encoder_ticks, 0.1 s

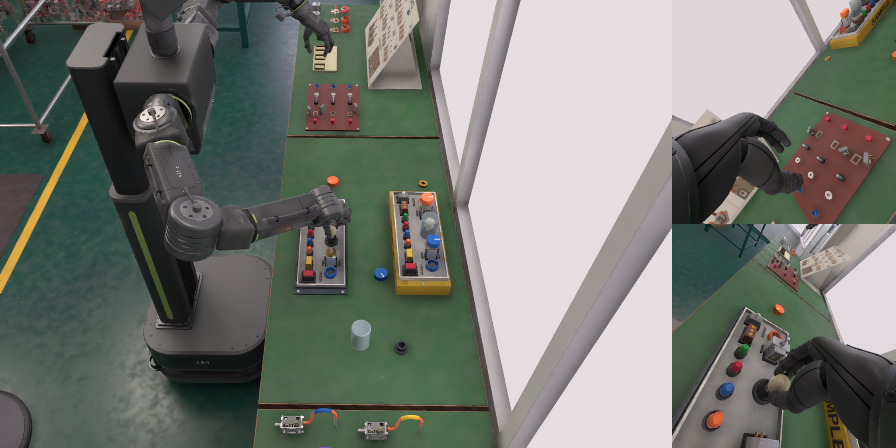R joints 99 72 -117 112 113 -43 -47, 441 -248 56, 0 -1 -100, 33 94 -1, 18, tips 12 23 105, 20 53 106, 5 54 105, -8 34 54, -18 33 48. L joints 125 102 -111 131 83 -69 17, 393 358 191, 0 0 -100, -97 26 0, 36, tips 13 -15 105, 20 -64 106, 6 -64 105, -9 -34 55, -18 -33 50. Torso joints 723. Base. Camera 451 -1184 1090, 0 68 -74, 100 1 1
3173,2869,714,3317,3330,1563,1515,18,12,23,105,20,53,106,5,54,105,-8,34,54,-18,33,48,3471,3210,784,3543,2996,1264,2237,36,13,-15,105,20,-64,106,6,-64,105,-9,-34,55,-18,-33,50,723,0,0,2048

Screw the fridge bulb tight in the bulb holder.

3235,2906,640,3414,3045,1660,1961,3,13,27,104,19,51,105,5,53,105,-8,34,53,-17,33,48,3462,3208,794,3542,2999,1264,2238,37,12,-14,105,20,-64,106,6,-64,105,-9,-34,55,-18,-33,50,722,0,0,2048
